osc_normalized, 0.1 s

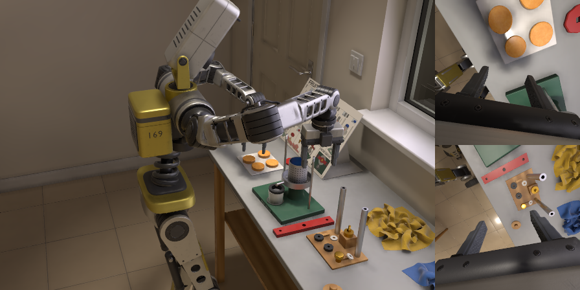R 370 -335 322, 0 0 -100, 98 -18 0, 80. L 359 138 117, 0 0 -100, 83 -55 0, 68. Base. Camera -305 -1435 1074, 27 83 -48, 95 -31 -1

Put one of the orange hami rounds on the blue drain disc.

[0.000, 0.000, 0.000, 0.000, 0.000, 0.000, -0.46, 0.020, 0.111, -0.072, 0.000, 0.001, 0.088, -0.24, 0.000, 0.000, 0.000]
